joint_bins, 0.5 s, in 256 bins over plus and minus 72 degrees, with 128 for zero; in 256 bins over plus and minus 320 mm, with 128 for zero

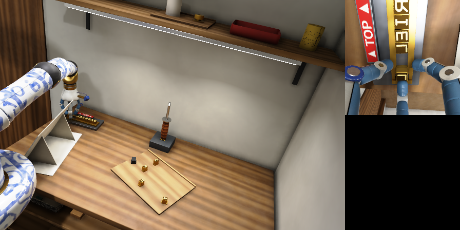R joints -18 76 36 44 -38 68 -128, 607 330 44, 0 1 -100, -99 13 0, 33, tips 0 -25 147, 21 13 147, -21 12 146. Torso joints 554. Base. Camera -107 -688 801, 75 43 -50, 57 -80 17

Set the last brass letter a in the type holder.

133 127 128 131 128 126 125 59 128 128 128 128 128 128 128 128 128 128 128 128 128
